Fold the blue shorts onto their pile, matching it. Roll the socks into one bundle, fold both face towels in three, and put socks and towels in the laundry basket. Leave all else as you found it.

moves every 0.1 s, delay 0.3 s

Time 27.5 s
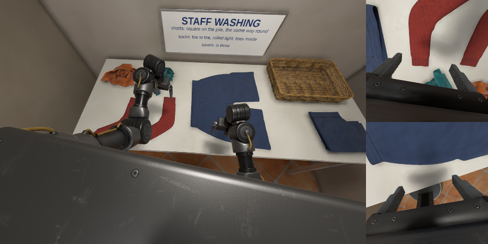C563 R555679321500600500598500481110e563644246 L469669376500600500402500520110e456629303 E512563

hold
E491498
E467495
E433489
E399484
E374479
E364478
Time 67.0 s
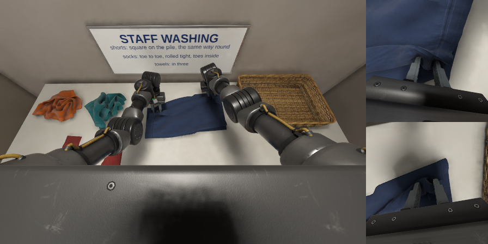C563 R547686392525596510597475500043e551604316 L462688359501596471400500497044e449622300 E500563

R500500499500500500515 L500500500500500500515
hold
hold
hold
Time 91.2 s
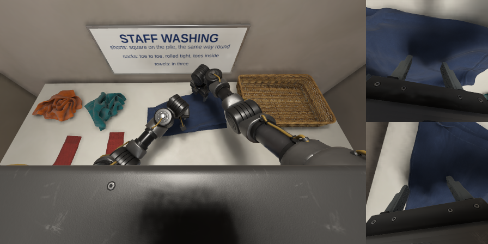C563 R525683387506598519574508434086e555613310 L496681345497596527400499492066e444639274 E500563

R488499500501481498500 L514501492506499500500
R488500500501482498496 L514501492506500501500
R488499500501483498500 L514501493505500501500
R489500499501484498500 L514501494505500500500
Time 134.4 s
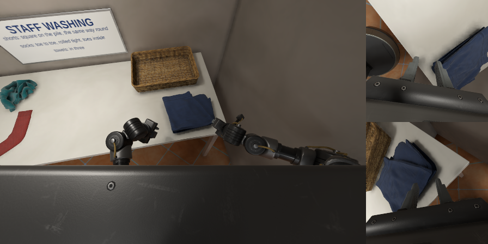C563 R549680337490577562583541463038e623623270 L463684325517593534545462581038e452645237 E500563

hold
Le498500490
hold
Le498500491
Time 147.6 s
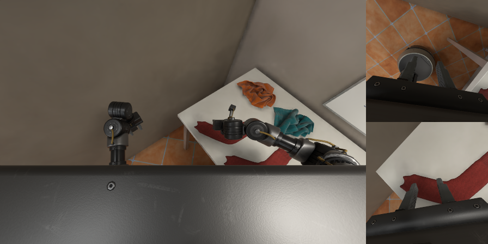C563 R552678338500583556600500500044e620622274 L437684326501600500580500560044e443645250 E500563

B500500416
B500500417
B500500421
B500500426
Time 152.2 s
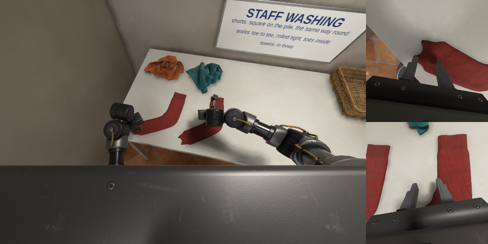C563 R530679357497580559600500505041e598624292 L437683329496599510586499550041e439646248 E500563

R463501533502497501500e461491523 L502499505505505502497
R464501532e460490520 L502498505505506502500
R466501530502498500500 L502499505505506502500
R469501528502498500500 L502500504504505503500
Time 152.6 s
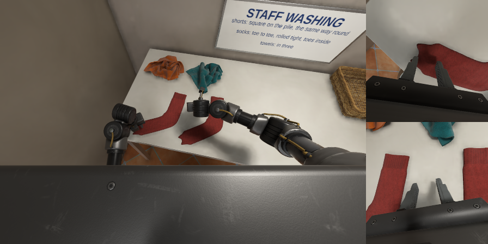C563 R516679370496579561600499508041e583621302 L438683331493598517590499544041e435646247 E500563

R471501526502498500500 L502500504504504502500
R474501524 L502499504504504502500
R477501520501498500500 L502499503504504501500
R481500517501498500497 L501499502503503501500
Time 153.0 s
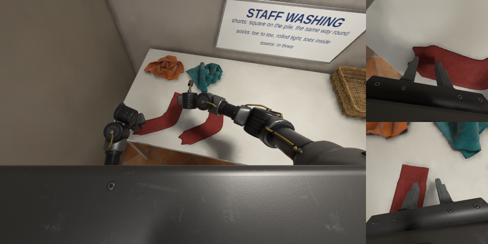C563 R503680382494577563599500510038e568616308 L439683333491597523593500538038e431646246 E500563

R488500510
hold
hold
hold
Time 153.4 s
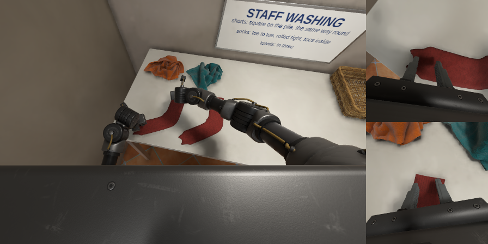C563 R494680389492577564599499513038e556613311 L439683334491596528594500533038e428646245 E500563

hold
hold
R500505499 L499504500
R500510498 L500507501
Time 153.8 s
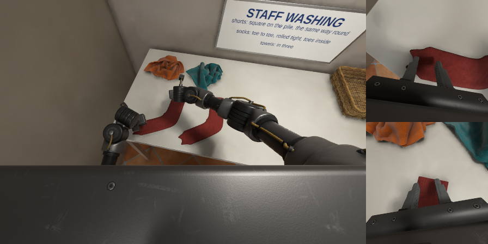C563 R494680390492577564599500513035e556613311 L439682334491596528594500533038e427646245 E500563

R500514498 L500510501
R499512498 L500509501
R500508498
R500503499 L500502499
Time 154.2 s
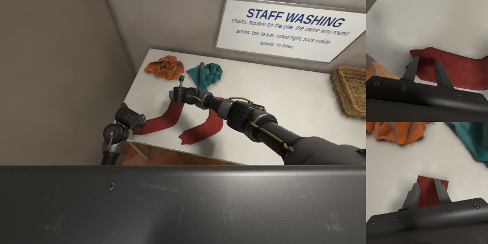C563 R494683389492577564599500513035e555613310 L439684334491596528594500533038e426646245 E500563

hold
hold
hold
hold
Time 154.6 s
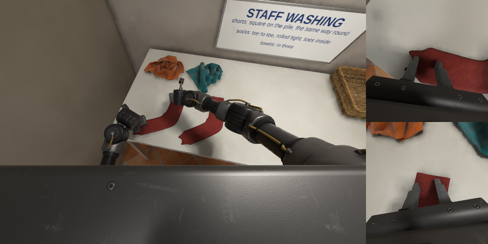C563 R494686389492577564599499513035e554614309 L439686334491596528594500533038e425645245 E500563

R500500500
R500501500 L500501501
R500501501 L500502501
R500502501 L500503501
R500502502 L500503500
R500502502 L499503500
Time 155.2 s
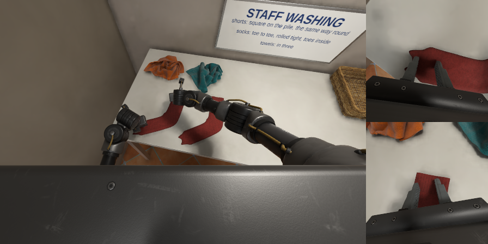C563 R494686389492577564599500513035e554614309 L439686334491596528594500533038e425645245 E500563

R500502502 L499502500500501501497
L500503501
R500502502 L500503501500500500500
R500502502
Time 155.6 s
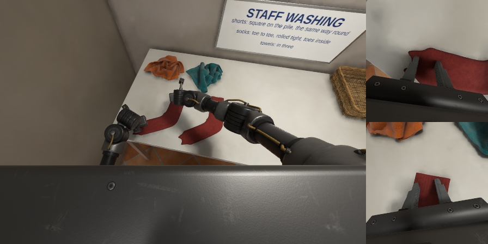C563 R494687390492577564599500513035e553613309 L439688334491596528594500533038e424645246 E500563

R500502502500500500494 L500503500499500500495
R500502501
R500503501500500500490 L502503501500500500494
R500503501
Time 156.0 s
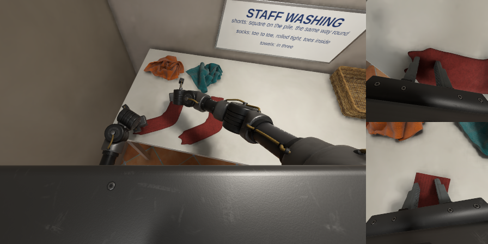C563 R493687391492576564599500513035e552613310 L439688335491595528594500533030e424645246 E500563

R500503501500500500494 L502503501500500500496
L503503501
R501503501499500500495 L503503501499500500494
L503503501
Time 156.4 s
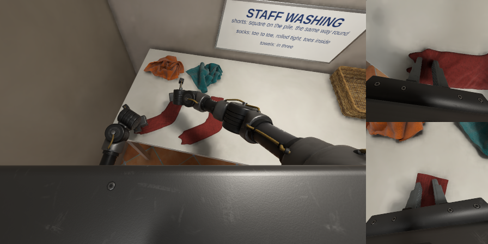C563 R493687391492576564599500513020e551613310 L440688335490595529594500533020e424645247 E500563

R501503501499500500495 L503503501499500500495
R501504501 L503503502500500500500
R501504501500500499497 L503503502500500500497
L503503502
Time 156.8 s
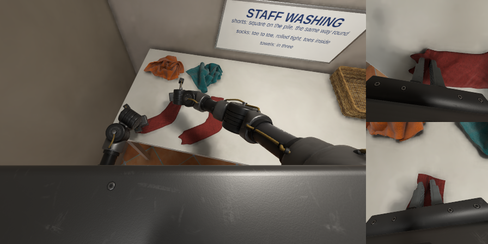C563 R493687391491576564599500513010e551613310 L441688335490596528594500533009e424645247 E500563

L503503501
R502503501499501500495 L503503501
R502504501 L503503501
hold
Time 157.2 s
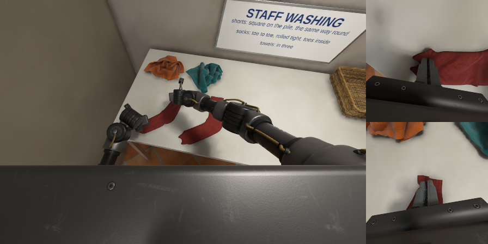C563 R493687391492576564599500513005e551613310 L442688336490595528594500533004e423645248 E500563

L501503501
hold
hold
hold
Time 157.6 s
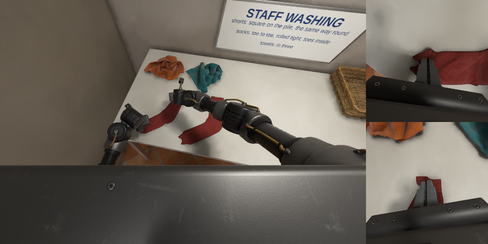C563 R493687391492576564599500512003e551613310 L442688336490595528594500533004e423645249 E500563

R501502501 L501501501
R501496501e499492499 L501495501e500491500
R501486501e500483500 L500486501e500483500
R501475500e502477500 L500476500e501477500
R500471499e504476501 L500471499e503477500
R501474499e502477500 L501474499e502477500
R500477500e501477500 L500476500e500477500
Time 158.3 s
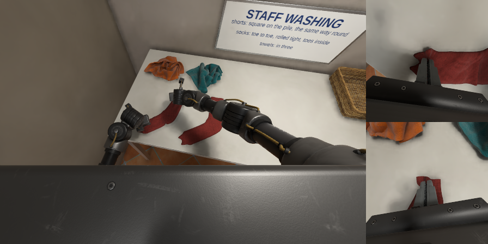C563 R493687391492577564599500512003e551612309 L442688336490596528594500533004e424644248 E500563

R500479500e500478500 L500479501e499477500
R500479500e500478500 L500479501e499477500
R500484500e496478498 L500484500e496476500
Re496486498 Le496484500
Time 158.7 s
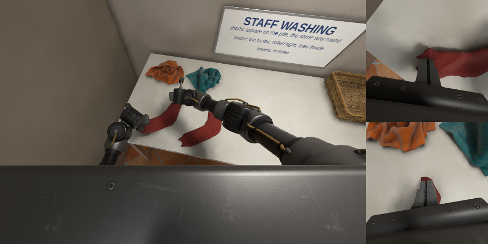C563 R493686391492577564599500512003e552612310 L442687336490596528594500533004e424644248 E500563

hold
hold
R500499501
hold
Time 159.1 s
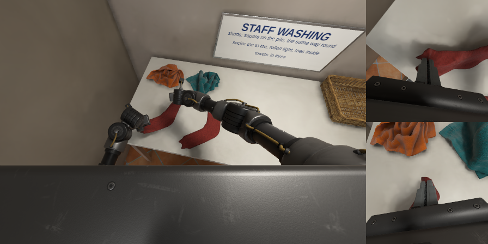C563 R493688391492577564599500512003e550613309 L443689336490596528594500533004e423645249 E500563

hold
hold
hold
hold
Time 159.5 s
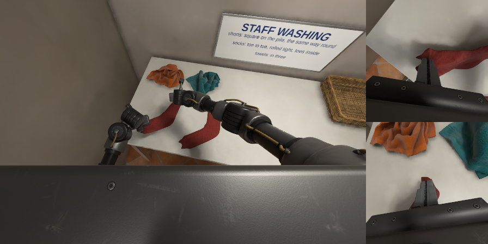C563 R493688391492577564599500512003e551613309 L442688336490596528594500533004e423645248 E500563

hold
hold
hold
R512493496500498500500 L513493495500498498500e504500497
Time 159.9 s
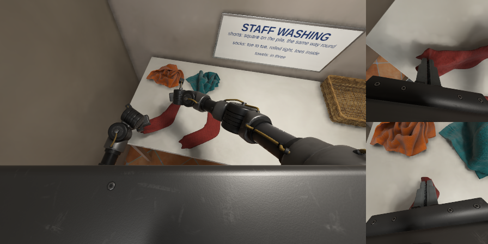C563 R494688391492577564599500512003e551613309 L443688336490596528594500533004e423645248 E500563

R523487492501496500500 L526487490500497496500e509501495
R534483490501495500500 L537483487500496494500e512501495
R535484488500495501500 L538483487500496495500e512502498
R534485489500496501500 L537485488500495495500e512501500
R531487490500496500500 L535487488500495494500e512501500
